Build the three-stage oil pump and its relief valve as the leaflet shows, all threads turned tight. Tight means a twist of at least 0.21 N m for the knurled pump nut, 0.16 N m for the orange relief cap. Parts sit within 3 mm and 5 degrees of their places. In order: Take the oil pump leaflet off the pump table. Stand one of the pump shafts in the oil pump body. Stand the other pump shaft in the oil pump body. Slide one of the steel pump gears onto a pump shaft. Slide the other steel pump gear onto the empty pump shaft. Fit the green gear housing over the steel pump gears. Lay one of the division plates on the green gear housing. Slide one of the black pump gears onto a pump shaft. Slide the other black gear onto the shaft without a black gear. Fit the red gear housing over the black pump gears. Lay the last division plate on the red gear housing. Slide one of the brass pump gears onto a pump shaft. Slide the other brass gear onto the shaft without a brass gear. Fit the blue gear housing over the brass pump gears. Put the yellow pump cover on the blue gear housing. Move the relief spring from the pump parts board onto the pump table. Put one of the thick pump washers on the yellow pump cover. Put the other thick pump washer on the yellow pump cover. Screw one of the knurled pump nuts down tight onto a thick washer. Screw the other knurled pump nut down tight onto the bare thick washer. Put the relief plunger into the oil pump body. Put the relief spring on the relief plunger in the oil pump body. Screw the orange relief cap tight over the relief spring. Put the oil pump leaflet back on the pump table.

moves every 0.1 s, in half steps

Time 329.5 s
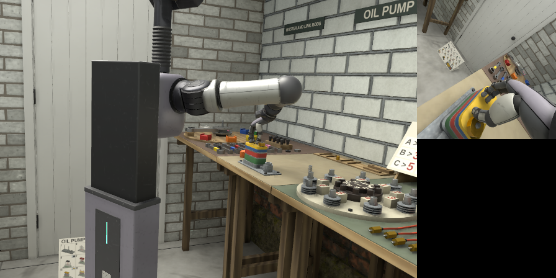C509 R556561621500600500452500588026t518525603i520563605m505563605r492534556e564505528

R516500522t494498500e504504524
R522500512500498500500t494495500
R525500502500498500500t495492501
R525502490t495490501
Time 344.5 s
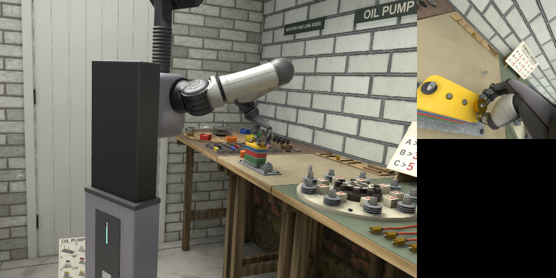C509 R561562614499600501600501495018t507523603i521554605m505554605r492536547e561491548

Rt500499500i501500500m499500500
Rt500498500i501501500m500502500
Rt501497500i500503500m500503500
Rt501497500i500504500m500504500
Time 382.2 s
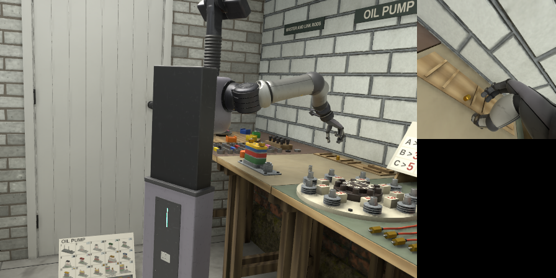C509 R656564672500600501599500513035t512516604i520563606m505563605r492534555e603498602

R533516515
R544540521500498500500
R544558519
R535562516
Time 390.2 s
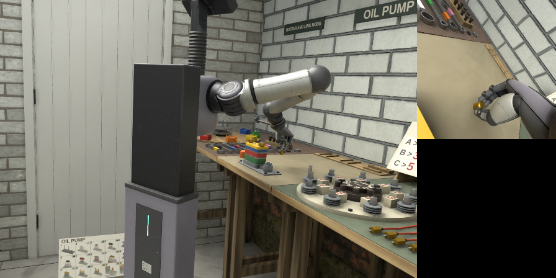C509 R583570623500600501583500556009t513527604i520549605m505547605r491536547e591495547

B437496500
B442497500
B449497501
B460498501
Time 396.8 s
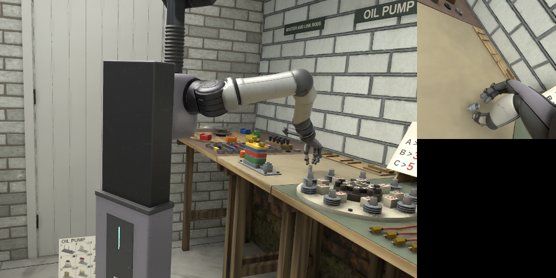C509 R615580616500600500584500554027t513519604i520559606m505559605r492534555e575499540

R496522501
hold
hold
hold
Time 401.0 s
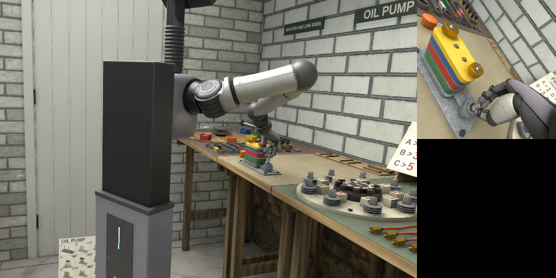C509 R567571600500600501583499556009t513527604i520548605m506548605r492536547e573493523

R503510504
R500512502504500499500
R500512502
R498512500
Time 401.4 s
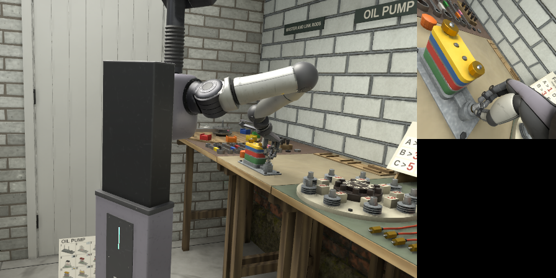C509 R568573600500600503583498556009t513527604i520548605m506548605r492536547e573494523

R498512500
hold
hold
hold
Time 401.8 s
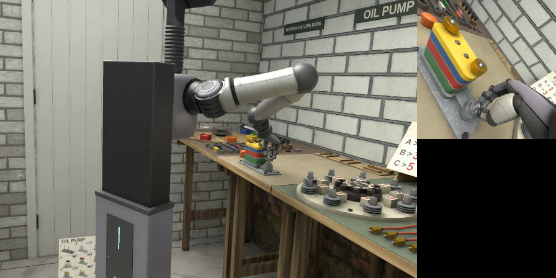C509 R568574600500600504583498556009t513527604i520548605m506548605r492536547e574495523

hold
R498500500t500506499i499497499m499498499
Rt500502500i500499500m500499500
Rt500499500i500501500m500501500
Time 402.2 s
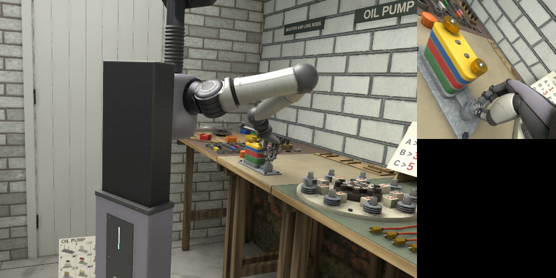C509 R568575600500600504583498556010t513526604i520549606m505549605r492536547e574495523

Rt500498500i500502500m501502500
Rt500497500i500503500m500503500
Rt500496500i500505500m500504500
Rt500488500i500514500m500514500r500499504
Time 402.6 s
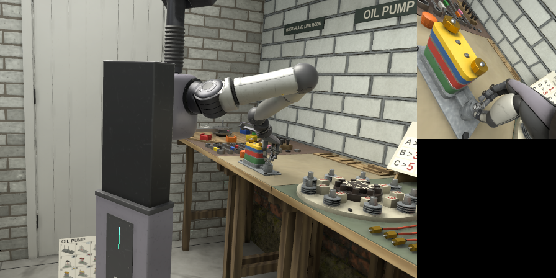C509 R568575600500600504583498556018t513522604i520553606m506553605r492536547e574495523

Rt500485500i500518500m500518500r500498505
Rt500489500r500498506
Rr500499504
Rr500500503
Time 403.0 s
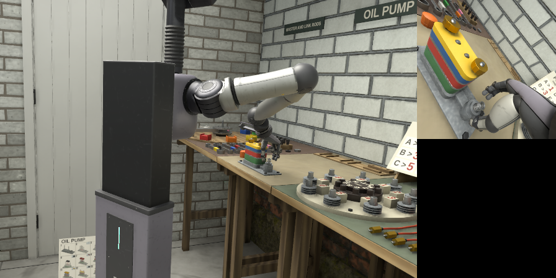C509 R568575600500600504583498556048t513509604i520570606m506569605r492534554e574495523

Rr500500502
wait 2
R498496502
R498480502
R497458505
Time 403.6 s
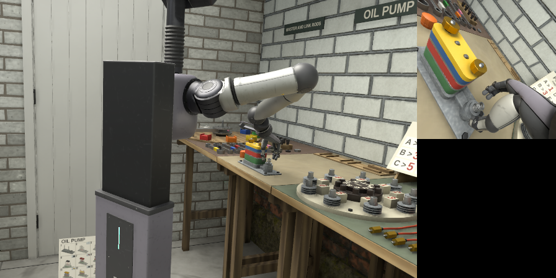C509 R568573600500600504583498556048t513509604i520570606m506570605r492534555e574495523

R494424513500498500500e489478482
R489400530e485460497
R482398562498492500500e484444535
R472412596498486500500e481436578
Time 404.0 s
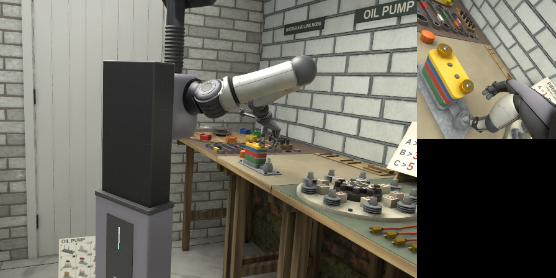C509 R566560605500600504582498558048t513509604i520570606m506570605r492534555e572490523

R465442626498480498500e480442615
R460468643498478500500e477456634
R457486650498476500500e472474643
R456494652498476500500e468490642
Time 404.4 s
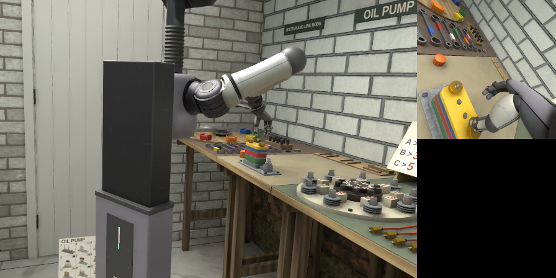C509 R561554626500600502575499567048t513509604i520570606m506570605r492534555e568482541

R456498654498476500500e463502636
R456502654500478500500e458514631
R456508652500478500500e455528628
R457520648500478498500
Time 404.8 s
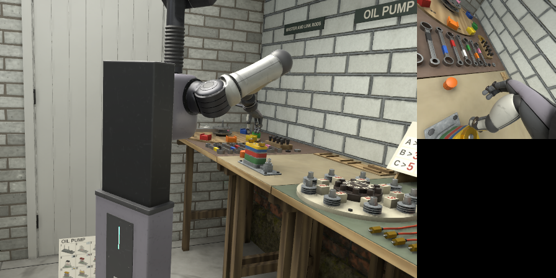C509 R555555647500600500567500574048t513509604i520570606m506570605r492534555e562483562

R463544636500478498500
R468572617500478498500
R476590585500482500500
R485596555500486500500
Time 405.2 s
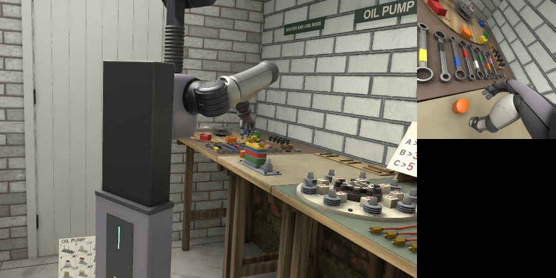C509 R549565667500600499558501582048t513509604i520570606m506570605r492534555e555491579

R493582528e490558534
R498562511
R498536502502498498500
hold
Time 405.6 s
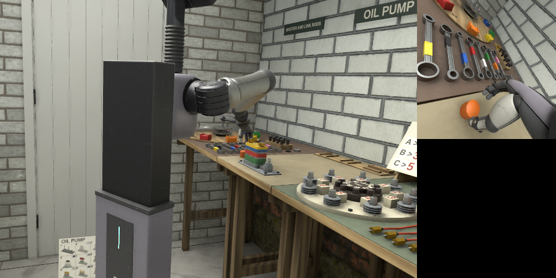C509 R549575670500600499556500583048t513509604i520570606m506570605r492534555e553499583

hold
hold
hold
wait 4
R500516500
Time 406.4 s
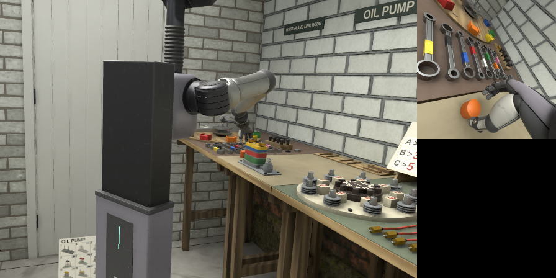C509 R549575670501600500555500583048t513509604i520570606m506570605r492534555e553499583

R500534500
R500544500
R500542500
R500530498
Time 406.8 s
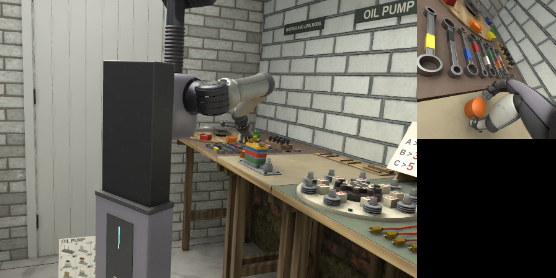C509 R549581670501600500555500583048t513509604i520570606m506570605r492534555e552502585

hold
hold
hold
hold
Rt500505500i500496500m499496500
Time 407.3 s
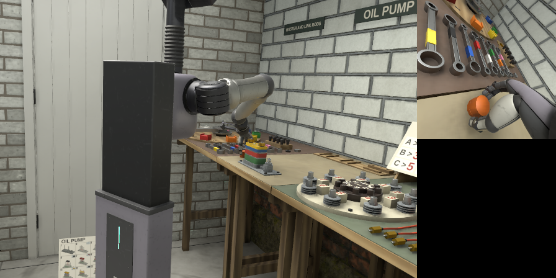C509 R549583670501600500555500583048t513509604i520570606m506570605r492534555e552503585

Rt500512500i500489500m499488500
Ri500488500m500489500
Rt500504499i500498499m500498499
Rt501509498i499498499m500498499r500500498
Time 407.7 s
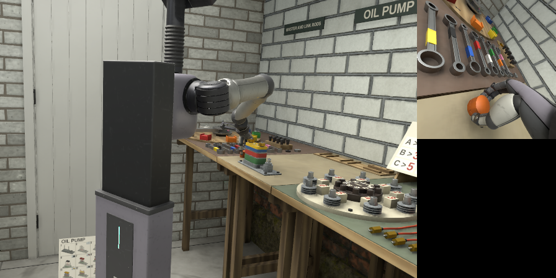C509 R549583670501600500555500583032t513516605i520562606m505561605r492534555e552503585

Rt501516496i499495498m500495498
R498494500i499493499m500493498r500500497
R498482500t501515497i499490499m500491498
R500460498r500500498
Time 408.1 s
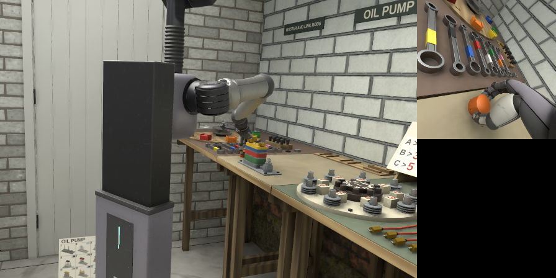C509 R549583670501600500555500583030t513519604i520562605m505561605r492534552e552503585

R501428494i499491498r500500498
R502398486t501516496r500500498e516446467
R505378469500498500500
R507372450500494500500r500500498
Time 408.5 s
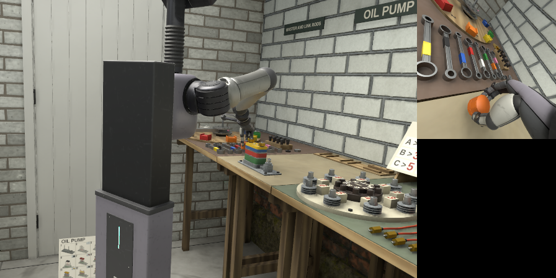C509 R550570668501600500555500583030t513518604i520561605m505560605r492534550e554496581

R515384424500490500500
R521404401500488500500
R526432380500488500500r500501498e553452375
R529456367500488500500e555470362
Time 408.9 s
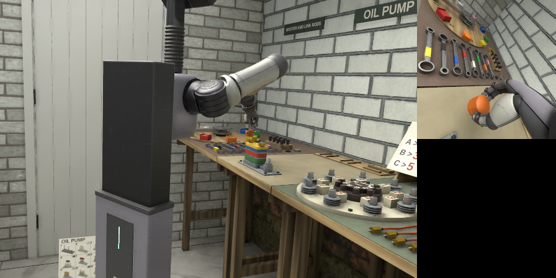C509 R553554655501600500551499586030t513518604i520561605m505560605r492534548e561485566

R532474358498486500500e554488355
R534482356498486500500
R531486354498486500500r500501500
R531488354498488500500
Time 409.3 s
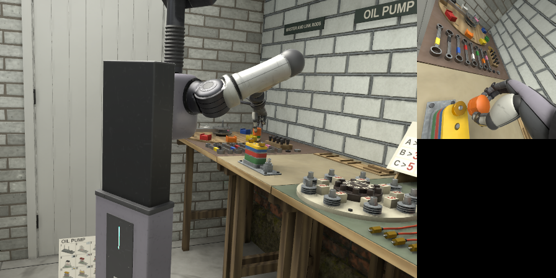C509 R559550634501600500545499589030t513518604i520561605m505560605r492535547e569483543

R529494355500488500500
R530504359500486500500
R528528367500486500500e502598339
R524554382498486500500
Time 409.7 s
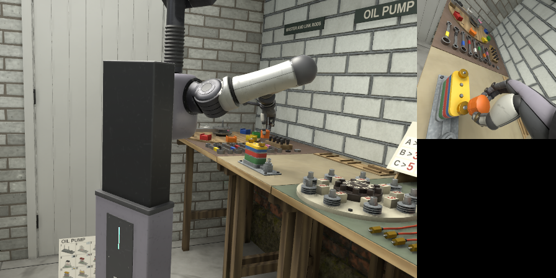C509 R565550612501600501538499592030t513518604i520561605m505560605r492536547e571492517

R517574414
R509582446498492500500
R503572473
R500554488
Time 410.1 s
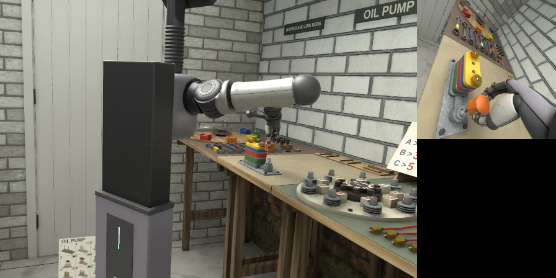C509 R567562600501600500534499594030t513518604i520561605m505560605r492536547e571505505

R499532494
hold
hold
hold
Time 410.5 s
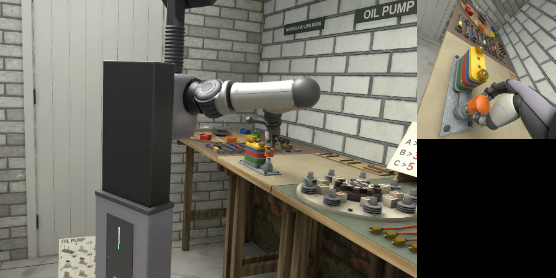C509 R567566599501600500533500594030t513518604i520561605m505560605r492536547e571506505

hold
R498498502
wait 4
R498506500
R498514500500502502500
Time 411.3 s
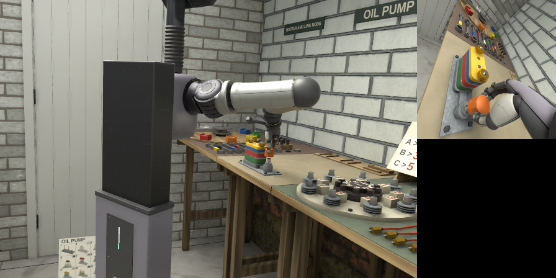C509 R567566600501600500533500594030t513518604i520561605m505560605r492536547e571506505

R498520500
R498522502
R498524502500500500500
R498526500
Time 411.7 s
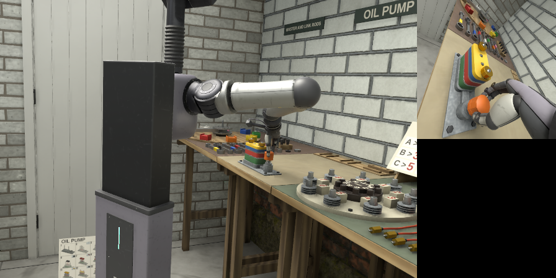C509 R567570600500600500534500594030t513518604i520561605m505560605r492536547e571506506

R498526500
R498522500500506500500
R498514500500538500500
R498508500500576500500
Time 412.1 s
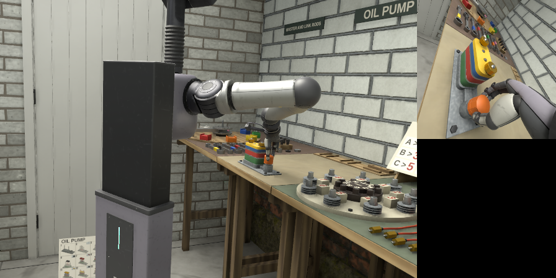C509 R567573600500600500542500591030t513519604i520562605m505561605r492536547e572506508

R498502502500608500500
R498500502502624500500
R498500502502630498500
R498500502502624498500e510472628
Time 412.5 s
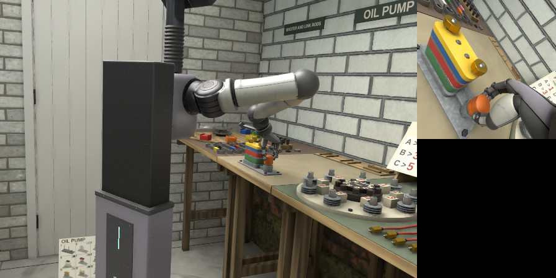C509 R567574600499600500588501548030t513519604i520561605m505560605r492536547e575500522

R498498502502592498500
R500498502502556498500
R500498500
hold
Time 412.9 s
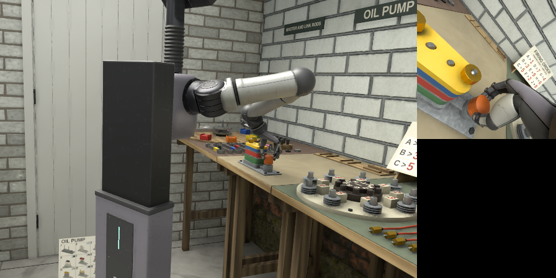C509 R567574600500600500598500518030t512518604i520561605m505560605r492536547e575498534

Rt503517496i499493499
hold
R500500502t502513497i499495499m499495498
R507500503t500504499i500498499m500498499
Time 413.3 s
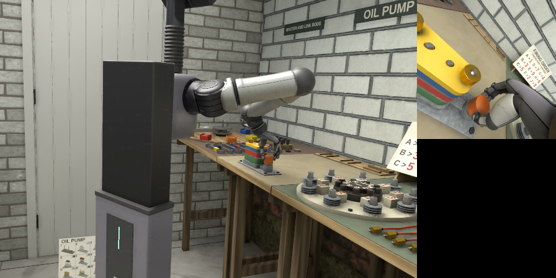C509 R567574600500600500599500517030t513518604i520561605m505560605r492536547e575498534

R516500507500498500500t499499500i500501500m500501500
R522500519500494500500t500499500i500502500m501503500
R526500530500488500500t500499500i500504500m500505500
R529500536500484500500t501500500i500505500m500505500
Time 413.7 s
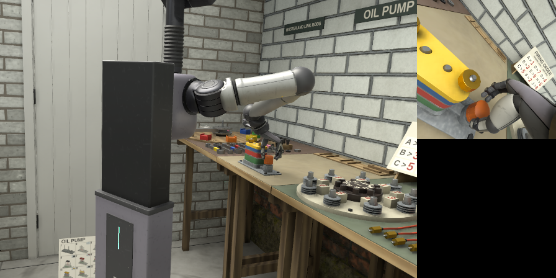C509 R569573602500600500598500520044t510507604i520563605m505563605r492536547e575498535

R534500535500482500500t502502500i500505500m500506500r500499504
R539500526500482500500t503506500
R543500511500482500500t501510500i500502500r500499505
R539500493500480500500t498513500r500499504
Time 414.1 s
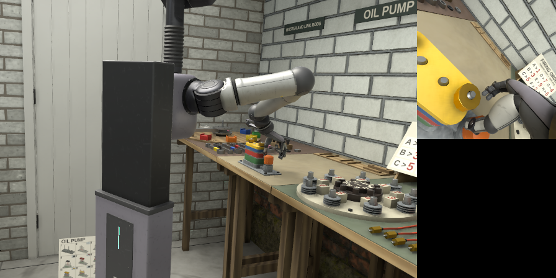C509 R574574606500600500596500529052t520503604i520567605m505568605r492535552e575498534

R533500480500480500500t495514500r500499504
R519502468500480500500t492511500
R501502461500478500500t490505500
R484502464500478500500t488499500
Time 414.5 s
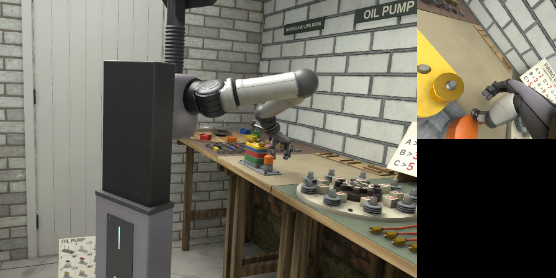C509 R578573603500600500593500536035t518521604i520568605m505568605r492534555e575499527

R469502473500478500500t489494500
R459502485500480500500t492489500
R453502500500480500500t497486501
R456502516500480500500t502486501
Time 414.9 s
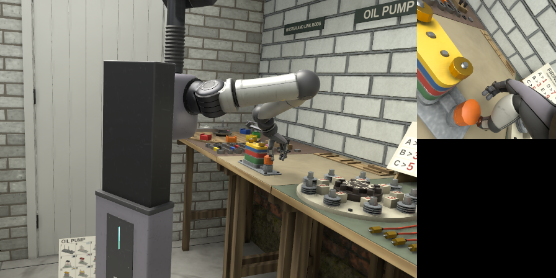C509 R573574600500600500588500547041t503515603i520568605m505568605r492534555e575500522

R462500529500480500500t505488501
R476500539500480500500t509492501e503498528
R490498544500480500500t511497501
R508498543502480500500t512502501
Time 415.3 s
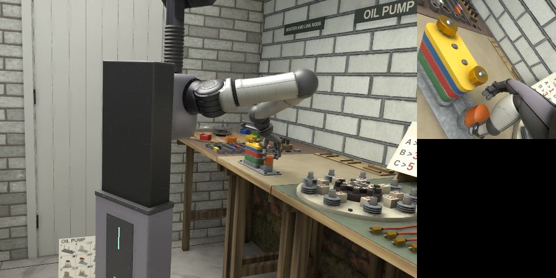C509 R569574604500600500583500556055t509501604i520568605m505568605r492534555e575499526

R521498537502480500500t510506501
R533500525502480500500t506509500
R536500510500480500500t501511500
R535500494500480500500t497512500
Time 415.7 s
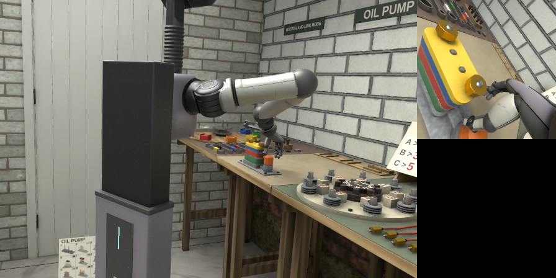C509 R573574608500600500578500562052t523503604i520568605m505568605r492534555e575499527

R529500481500480500500t495511501
R517502469500480500500t491507501
R501502461500480500500t489501501
R483504462500480500500t488495501
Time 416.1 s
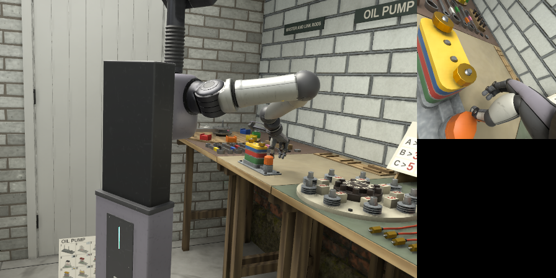C509 R577574606500600500572500569033t522523603i520568605m505568605r492534555e575501520

R468504469500478500500t486489501
R456504481500478500500t488484501
R450504494500478500500t494481501
R454502514500480500500t501482500
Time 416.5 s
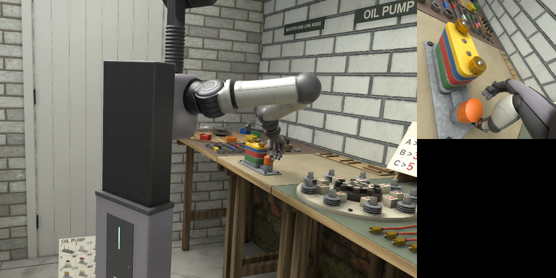C509 R571574602500600500564500577045t502511604i520568605m505568605r492534555e574503515

R462500529502480500500t506488500
R476498539502480500500t508494500
R491498540500482500500t509500501
R505498540500482500500t509504501
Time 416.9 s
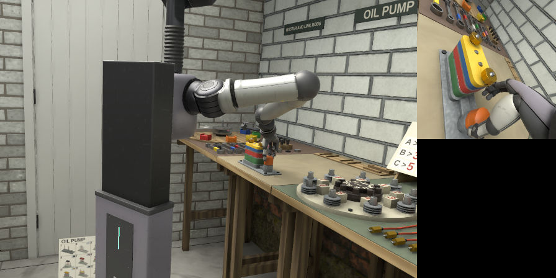C509 R567574606500600500556500583057t511498604i520568605m505568605r492534555e574501520

R520498535500482500500t507508501
R531500525500480500500t503511500
R536500510502480500500t498513500
R537500493502480500500t495513500
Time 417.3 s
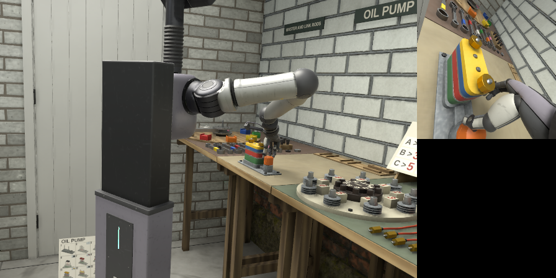C509 R570574611500600500547500588048t526507604i520568605m505568605r492534555e575499523

R533500478502480500500t492511500
R520502466500480500500t488504500
R505504460500480500500t487497501
R494504467t486490502
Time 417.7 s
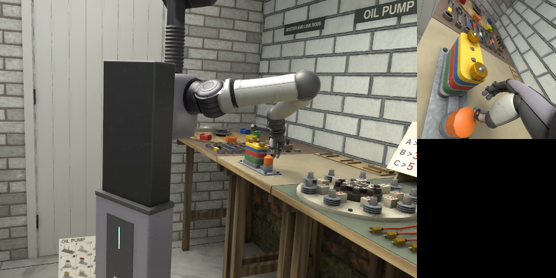C509 R574574607500600500539500592030t515525602i520568605m505568605r492534555e574501517

Rt488485502
Rt493483501
Rt498485500
Rt502490500
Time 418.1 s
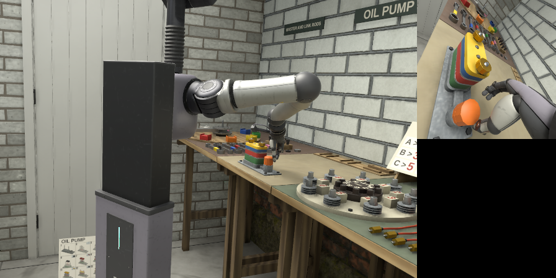C509 R573575604499600500537500593048t505508603i520568605m505568605r492534555e573502514

Rt504494500
R498498498t505497501
R491498493500506498500t506499501
R481498487500512498500t506501501
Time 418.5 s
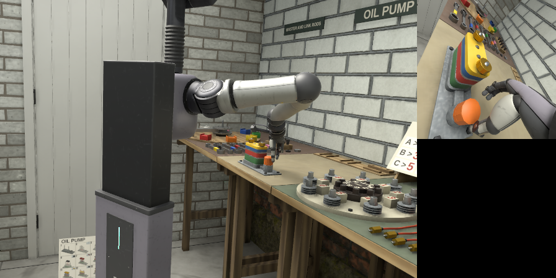C509 R573575604500600500537500593052t508504604i520568605m505568605r492534555e573502513

R472498491500516500500t506503501
R465498498500518500500t506504501
R468498512500520500500t506506500
R474498523500520500500t506507500
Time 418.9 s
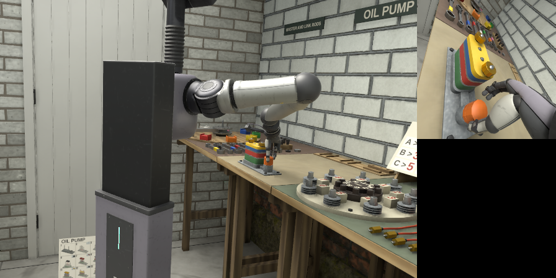C509 R569575603500600500545500589052t511504605i520568605m505568605r492534555e573502514

R485498533500520500500t506508500
R499498539502520500500t506511500
R515500538502520500500t503512500
R528500532502520500500t500513500
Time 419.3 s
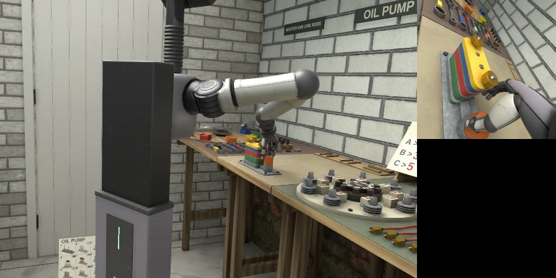C509 R568575608500600500555500584050t519506604i520568605m505568605r492534555e575500521

R540500517500520500500t497513500
R544500507500518500500t495511499
R542500507500514500500t493507499
R533502513t491502500
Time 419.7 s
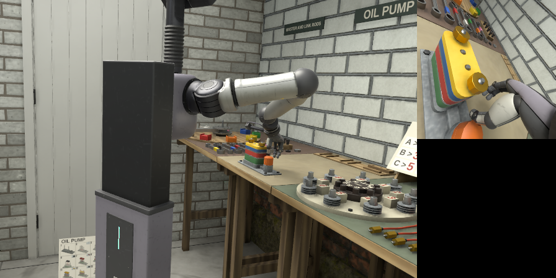C509 R574575610500600500562500578037t517519604i520568605m505568605r492534555e575499524

R495500517t490498500
R456498514t495495500
R434498491t499493500
R437498462t501494501
